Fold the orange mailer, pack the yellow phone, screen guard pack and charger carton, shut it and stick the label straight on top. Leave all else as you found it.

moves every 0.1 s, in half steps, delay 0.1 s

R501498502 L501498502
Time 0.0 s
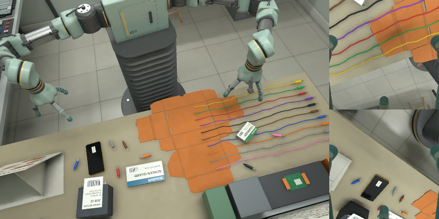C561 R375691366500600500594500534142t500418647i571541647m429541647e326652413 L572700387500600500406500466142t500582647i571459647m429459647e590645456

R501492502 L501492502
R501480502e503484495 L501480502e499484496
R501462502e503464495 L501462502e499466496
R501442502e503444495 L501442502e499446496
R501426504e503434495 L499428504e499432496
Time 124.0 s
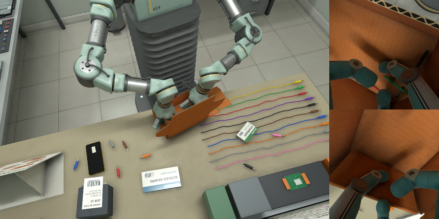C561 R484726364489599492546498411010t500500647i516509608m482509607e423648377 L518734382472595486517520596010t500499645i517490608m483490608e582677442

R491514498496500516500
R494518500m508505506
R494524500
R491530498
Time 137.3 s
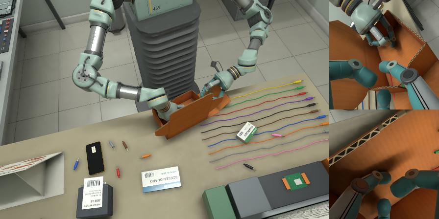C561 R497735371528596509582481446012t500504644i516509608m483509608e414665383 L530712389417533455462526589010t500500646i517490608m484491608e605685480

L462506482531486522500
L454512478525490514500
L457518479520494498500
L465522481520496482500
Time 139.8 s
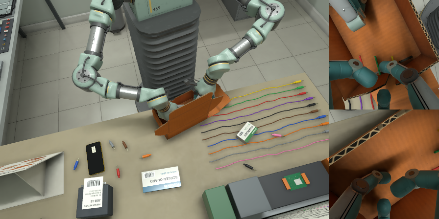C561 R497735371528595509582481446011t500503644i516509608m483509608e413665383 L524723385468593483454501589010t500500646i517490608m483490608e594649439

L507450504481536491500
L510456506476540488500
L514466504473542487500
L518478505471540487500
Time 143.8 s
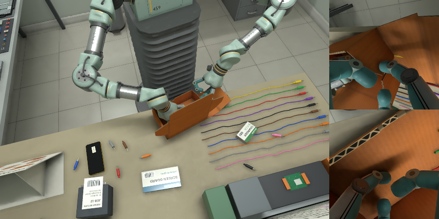C561 R497735371528596509582481446012t500504644i516510609m483509608e413665383 L528724393454584472574554540009t500500647i517490608m483491608e603639446

L413494479514544477500
L418494496514536475500
L432496511512526476500
L456496513507516481500
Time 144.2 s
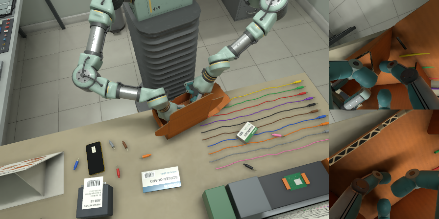C561 R497735371528595509582481446012t500504644i516510609m483509608e413665383 L518724391459590485586544527010t500500647i517490608m483491608e592634436

hold
Rt500464513 L489498505
L498498501500500500500
L515500494498494509500t500499500
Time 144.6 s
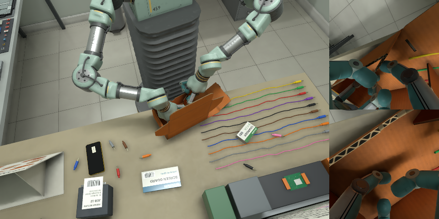C561 R497735372528595509582481446012t500504644i516510609m483509608e413665383 L514724393464593489589538524010t500500647i517490608m483491608e585631431

L536500488494488516500
L564498490492478523500
L585494501488474524500e593526580
L605486520490472524500e606520601
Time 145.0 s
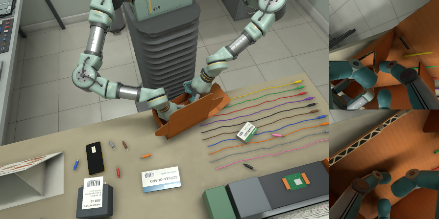C561 R497735372528595509582481446012t500504644i516510609m483509608e413665383 L519724391458589485585545529010t500500647i517490608m483491608e590634434

L621478538492476523500e611510620
L631472550495480518500
L637472559496486514500
L637478559495490512500
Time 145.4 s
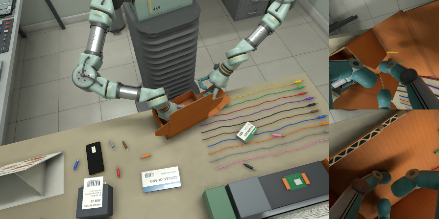C561 R497735372528596509582481446012t500504644i516510609m483509608e413665383 L537721396450583475575555537010t500500647i517490608m483491608e607636450

L639490558493496512500
L630514555491498519500
L617538548486500525500
L585564534488500524500
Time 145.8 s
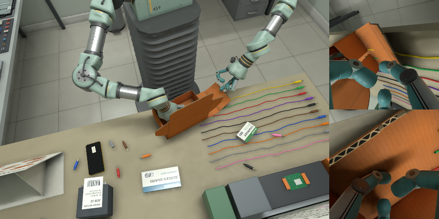C561 R497735372528596509582481446012t500504644i516510609m483509608e413665383 L560721404444577470568564536010t500500647i517490608m483491608e621643477

Rt500465513 L549574519488500518500
L521560509493500510500
hold
hold
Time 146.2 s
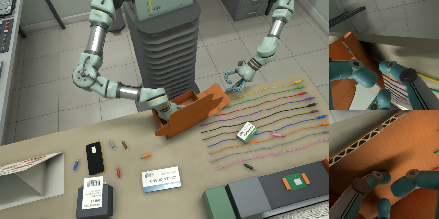C561 R497735372528596509582481446012t500504644i516510609m483509608e413665383 L566730407438571467563571533010t500500647i517490608m483491608e622652484

hold
L498500499
hold
L493498498
L478498490500500500500e496500485
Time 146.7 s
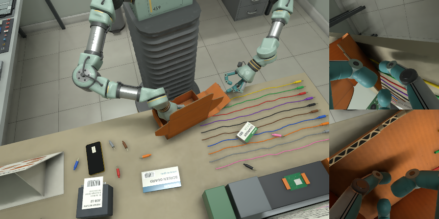C561 R497735372528596509582481446012t500504644i516510609m483509608e413665383 L566731407437570467562571533010t500500647i517490608m483491608e621654485

L460498482499500502500e492502471
L442496473496500507500e488510464
L435492469495500512500
L438476472493498519500
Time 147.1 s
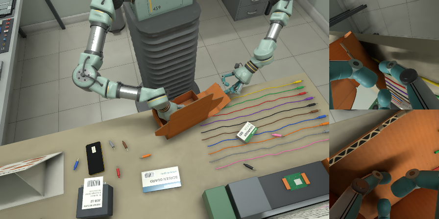C561 R497735372528596509582481446012t500504644i516510609m483509608e413665383 L560731404436568466560573532010t500500647i517490608m483491608e620655480

L447460475493496525500
Rt500466513 L454444478497488534500
L456440477507482538500
L454442476517476539500t500499499
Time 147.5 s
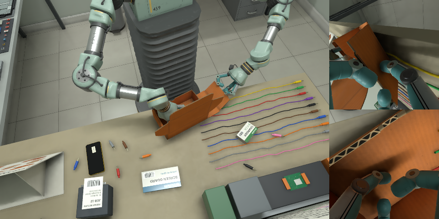C561 R497735372528596509582481446012t500504644i516510609m483509608e413665383 L553725401429559462550580532010t500501648i517490608m483490608e619658480

L454448476525474537500e493512490
L454456476531472535500e490516488
L457462479535472534500e490516488
L459470480537474535500t500498499
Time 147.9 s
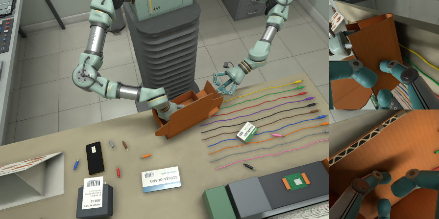C561 R497735372528596509582481446012t500504644i516510609m483509608e413665383 L546717397424550459529583548010t500501647i517490608m483491608e618659480

Rt500466512 L461476480537474535500e487520485
L461480480537476535500e485526485
L463484481536476533500e487528489
L464486483536476533500e485530490
